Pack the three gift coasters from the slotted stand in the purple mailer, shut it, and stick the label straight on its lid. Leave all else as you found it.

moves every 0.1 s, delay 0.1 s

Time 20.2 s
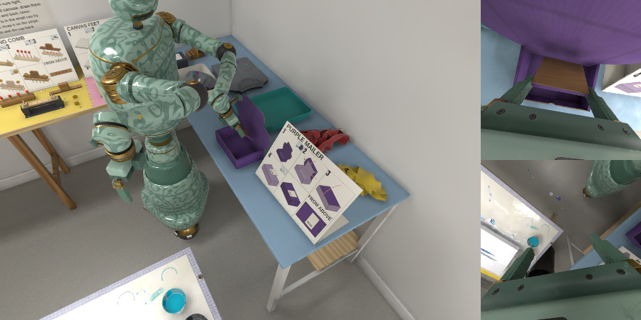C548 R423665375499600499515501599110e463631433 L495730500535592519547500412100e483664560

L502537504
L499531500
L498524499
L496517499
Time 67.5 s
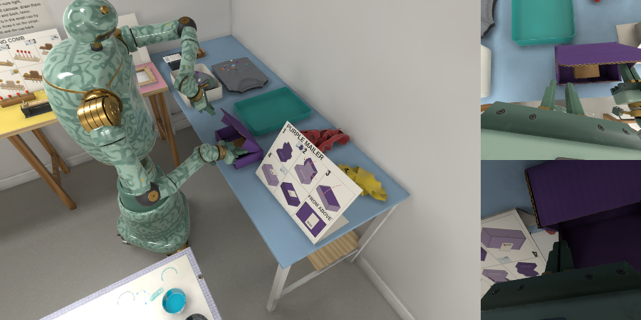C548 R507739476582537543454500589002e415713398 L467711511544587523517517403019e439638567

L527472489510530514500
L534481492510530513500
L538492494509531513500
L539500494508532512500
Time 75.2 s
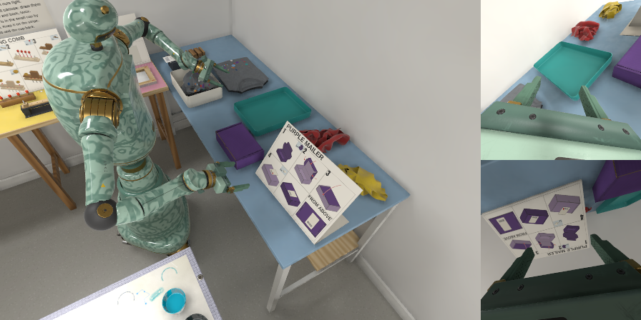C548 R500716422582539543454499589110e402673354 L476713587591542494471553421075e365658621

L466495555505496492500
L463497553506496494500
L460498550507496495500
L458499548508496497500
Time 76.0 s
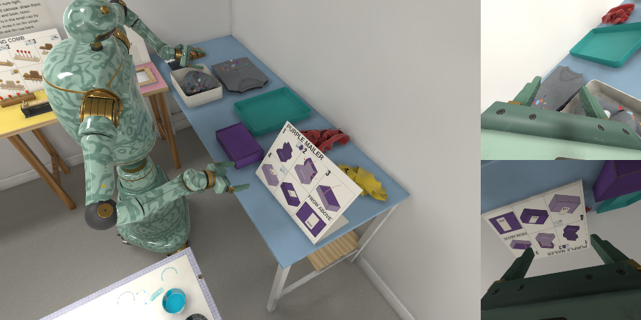C548 R500716422582539543454499589110e402673354 L445712627595530510485570430075e347638620

L449503540510497505500
L448504538510498506500
L448505536510498507500e492487495
L447505535510499509500e492488495
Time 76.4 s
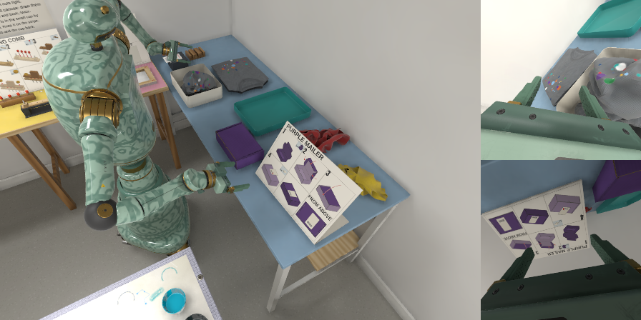C548 R500716422582539543454499589110e402673354 L424713643592535518482578441075e343629618

L446506534510499511500
L444507533509500512500
L444508532509500513500
L444508532509501515500
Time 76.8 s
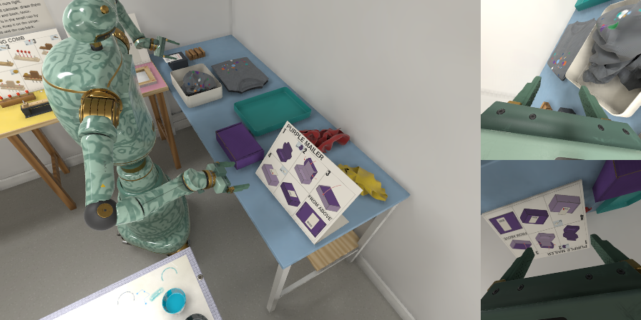C548 R500716422582539543454499589110e402673354 L401716658586545524471583452075e340625616

L443510532508501516500
L443512532507501518500
L447515532507501518500
L461517528506501515500
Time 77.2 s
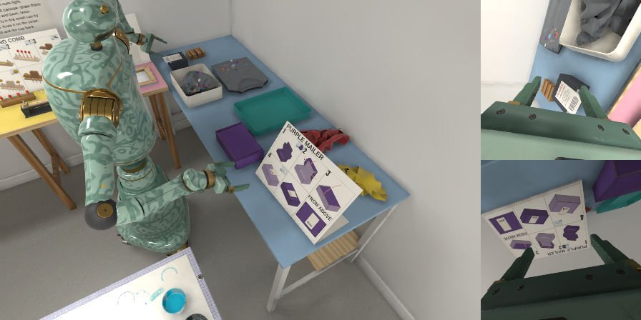C548 R500716422582539543454499589110e402673354 L377719671575560529451579462075e342625617

L477519522505501511500
L491513512503500506500
hold
L500500501
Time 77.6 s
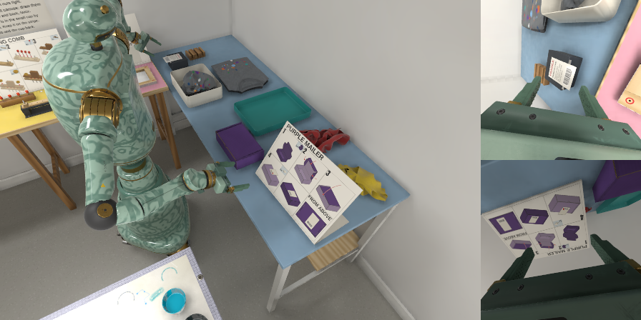C548 R500716422582539543454499589110e402673354 L366726680565569531438572469075e344631619

L500500500
hold
hold
hold
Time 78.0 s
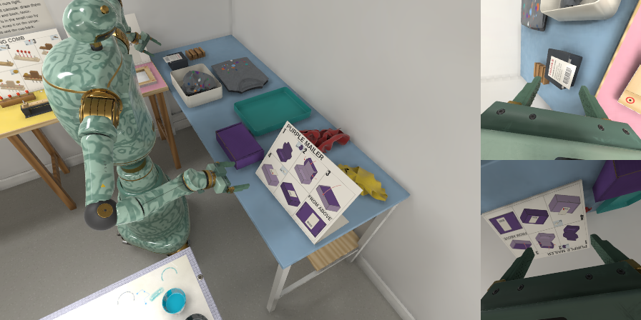C548 R500716422582539543454499589110e402673354 L366726681565569532438572469075e344631619

L506516510500499501500
L513531520
L519536522500499501500
L521529517
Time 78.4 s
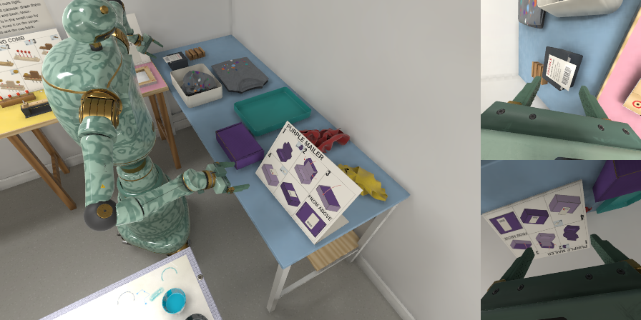C548 R500716422582539543454499589110e402673354 L368732684564570532438572468075e346639620

L519521511
L515515507
L508508504
hold
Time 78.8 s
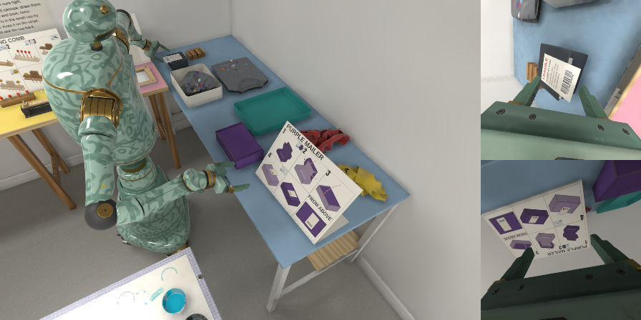C548 R500716422582539543454499589110e402673354 L376742689564570533438572468075e350652621

L500500501
L500500500500500500460
L500500500500500500460
L500500500500500500460
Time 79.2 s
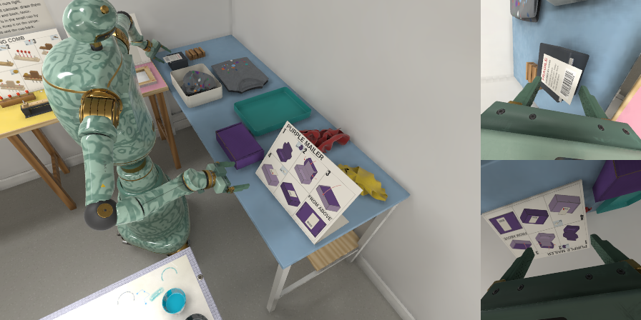C548 R500716422582539543454499589110e402673354 L377743690563570533438572468060e350653620

L503499502500500499465
hold
hold
hold
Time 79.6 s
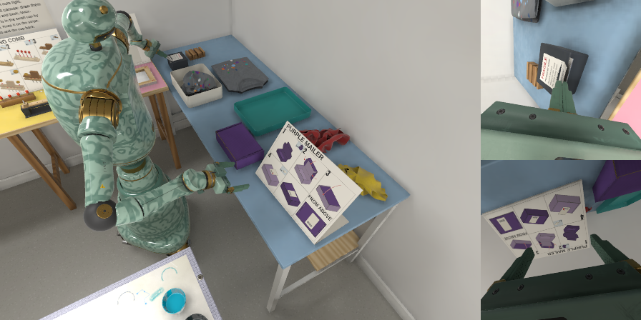C548 R500716422582539543454499589110e402673354 L376741690564570533438572468000e350653620

hold
L500499499
L496492497
L490481494
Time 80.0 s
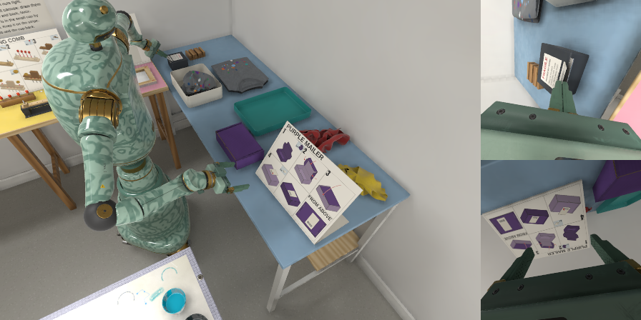C548 R500716422582539543454499589110e402673354 L376741690564570533438572468000e350652621

L485471490
L484462490
L485459492500500500500
L488459494e489461492
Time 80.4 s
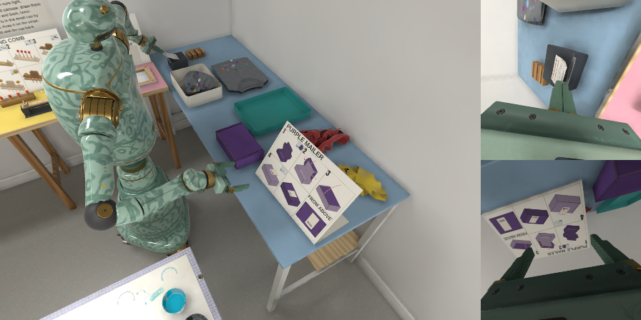C548 R500716422582539543454499589110e402673354 L371731687563570533438572468000e346639620

L493461493
L507461487500502497500
L523463480500503494500
L539470471500504491500
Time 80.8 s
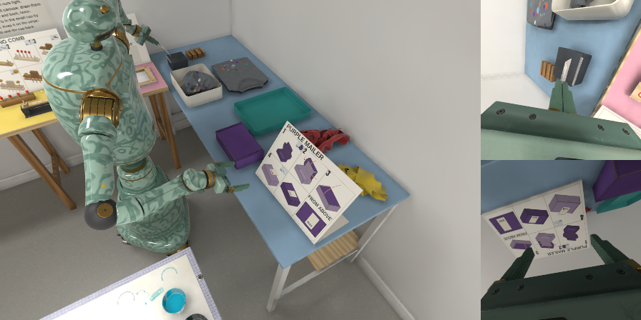C548 R500716422582539543454499589110e402673354 L369714684564569533439572468000e343623616

L549478465500505489500
L553484461501506488500
L553488461501506488500
L553490461501505488500
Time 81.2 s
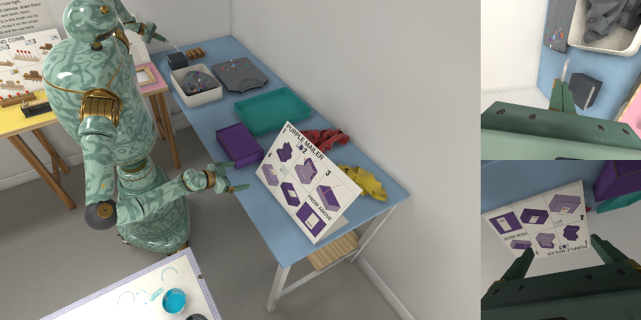C548 R500716422582539543454499589110e402673354 L387705670575559530447580472000e340613612

L553492460501505488500
L552493460501505489500
L552494460502505489500
L552495460502505489500
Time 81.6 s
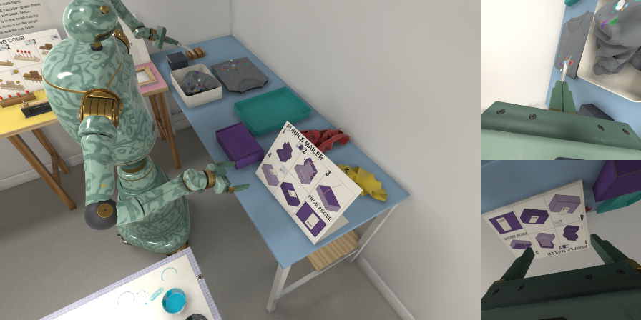C548 R500716422582539543454499589110e402673354 L409702654585546525459588477000e337614611

L551496460502505489500
L550496460503505490500
L550496459503504490500
L549498459503504491500
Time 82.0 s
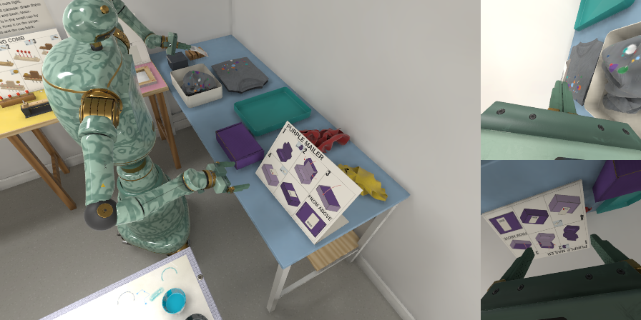C548 R500716422582539543454499589110e402673354 L431700637593532520472594482000e338623615

L548498459504504492500
L547499458504504492500
L546499457504503493500
L544500455504502494500
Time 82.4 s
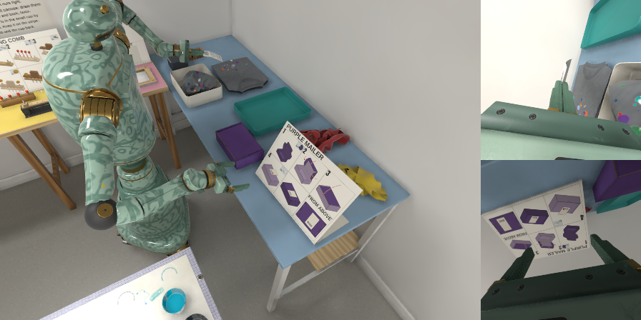C548 R500716422582539543454499589110e402673354 L451699620597519516483598488000e347637620

L543500453505502496500
L540501452504501498500
L537502450504500499500
L533502447503499501500e542539492
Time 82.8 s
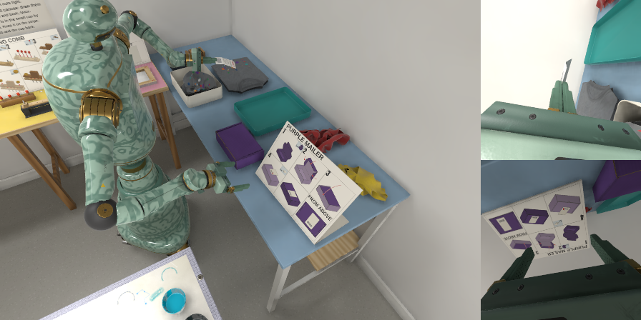C548 R500716422582539543454499589110e402673354 L469699600598512514489599494000e360655621

L530503445502498504500
L526503444501497506500
L522504443500496508500
L518504441498495509500
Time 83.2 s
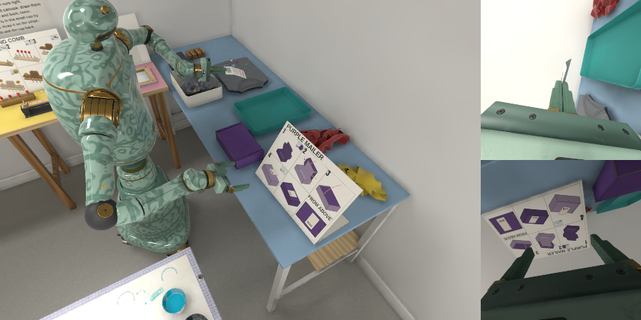C548 R500716422582539543454499589110e402673354 L482701577597515517485599497000e378671616

L516505440497494511500
L513505440496494512500e554527456
L511505439496493513500e553523449
L509506439496493513500
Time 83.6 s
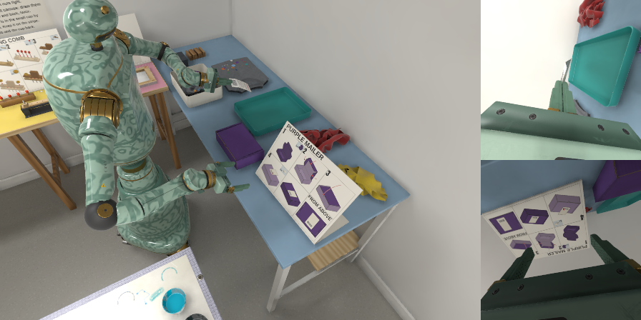C548 R500716422582539543454499589110e402673354 L489702552592530524471595492000e399685601

L507507438495493514500
L506509438494493514500
L505511438494492514500
L503514438494492515500
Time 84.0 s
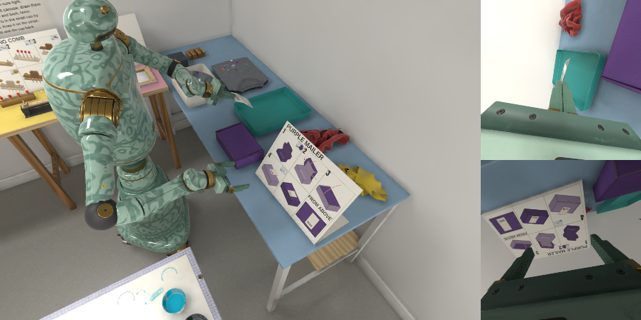C548 R500716422582539543454499589110e402673354 L492705527582549530454587482000e415696574

L501518439494492515500
L500525451495494512500
L499529467496496508500
L500521485
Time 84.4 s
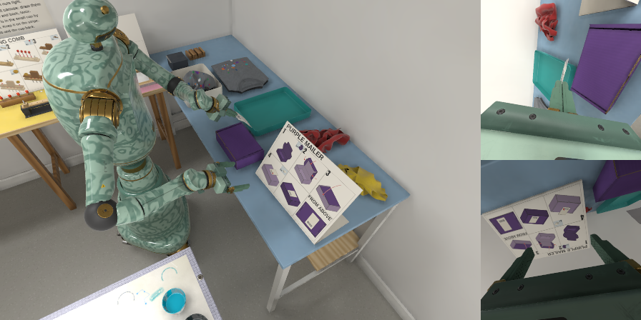C548 R500716422582539543454499589110e402673354 L493713502566567534440574470000e421699543

hold
L500501500499500500500
hold
hold
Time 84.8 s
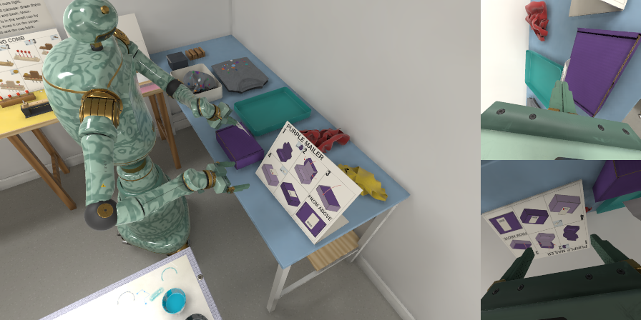C548 R500716422582539543454499589110e402673354 L493718498563570534438572468000e421698540

L508511504
L515522506500501499500
L513524506
L506520503
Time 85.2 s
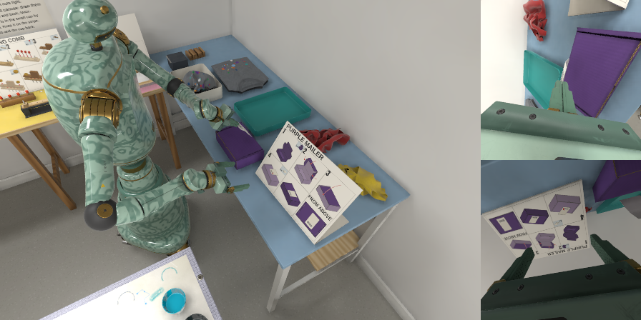C548 R500716422582539543454499589110e402673354 L496723499563570533438572468000e422697541

L494519497
L486519493
L484521492
L486523493
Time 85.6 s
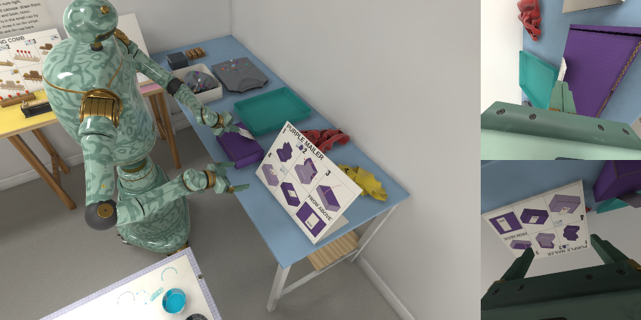C548 R500716422582539543454499589110e402673354 L495731499564569533438572468000e421699542

L489524495
L492522496
L495519497
L496514498
